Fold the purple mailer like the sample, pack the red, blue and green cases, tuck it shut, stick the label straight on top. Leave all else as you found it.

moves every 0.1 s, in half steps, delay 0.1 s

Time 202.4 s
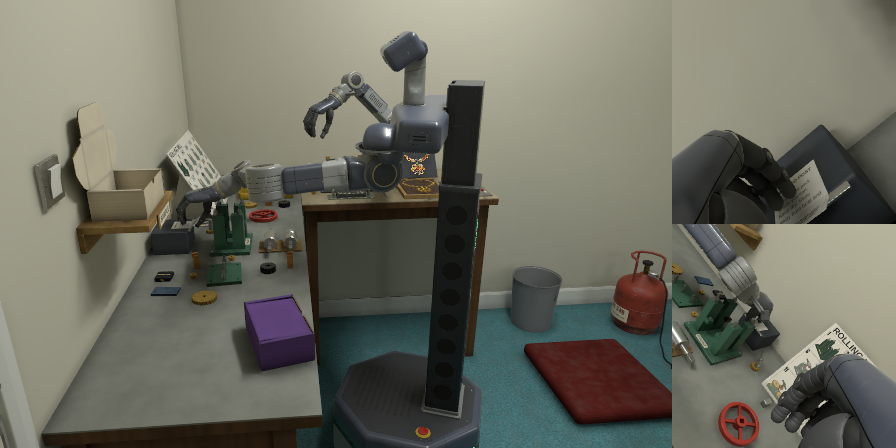C521 R487594716480597487419476447024t515528625i521566626m504567625r488567621l473569609e571603756 L390646633463593493593537504023t515474624i521434625m504437625r487437622l473429610e460595563

L504498498t500496500i500504500m500505500r500505500l500505500
L504498498500500502500t500496500i500504500m500505500r500505500l500506500
L504498498500500502500t500496500i500504500m500505500r500506500l500506500
L506498498500500502500t500496500i500504500m500505500r500506500l500506500
L506498500500500502500t500496500i500504500m500505500r500506500l500506500
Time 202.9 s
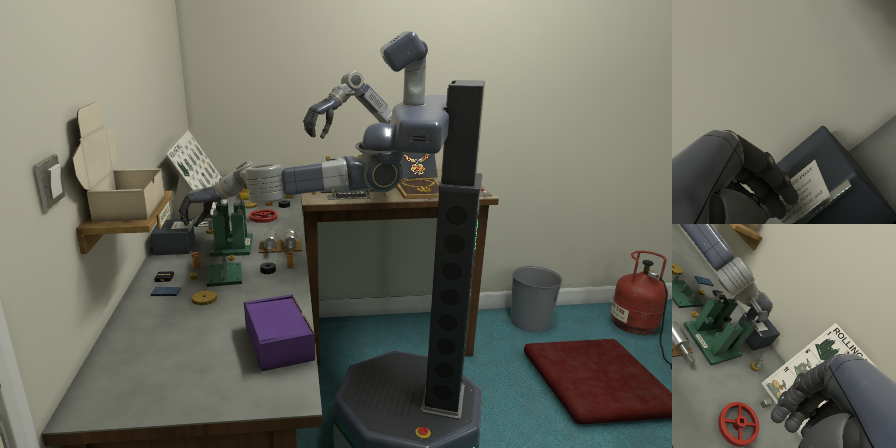C521 R487594716480597487419476447024t515528625i521566626m504567625r488567621l473569609e571603756 L390645633461592493592539504012t515469624i521440625m504444625r487444622l472437610e460595563

L506500500500500502500t500495500i500504500m500505500l500506500
L504500498500500502500t500495500i500504500m500503500l500506500
Lt500495500i500504500l500505500
L502498498t500495500i500504500
L502496498t500498500i500505500
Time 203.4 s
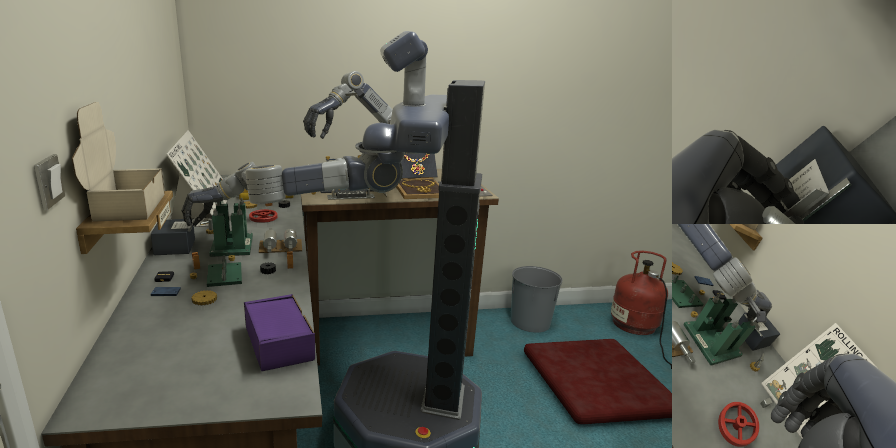C521 R487594716480597487419476447024t515528625i521566626m504567625r488567621l473569609e571603756 L391645633460591493591541504000t515462625i521446625m504449626r487449622l472446610e460595563

L500486498t500495498i500502499m500503498r500504500l500504499
L498476498t501489495i500504497m500505497
L496468498t502483493i500506496m500506497e498480504
L496466498t502486495i500508497l500501500
L494460498i499509496m500502499
